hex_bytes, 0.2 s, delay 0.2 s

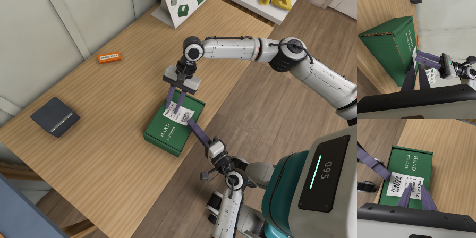R 30 647 323, -20 91 -36, -89 -2 45, 30. L 106 638 252, -53 21 82, -22 -97 11, 13. Base. Camera 743, 8 92 39, 100 -9 0

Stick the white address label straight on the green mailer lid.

8237917AE83F800824C3481F89277B8008008009BC800800800
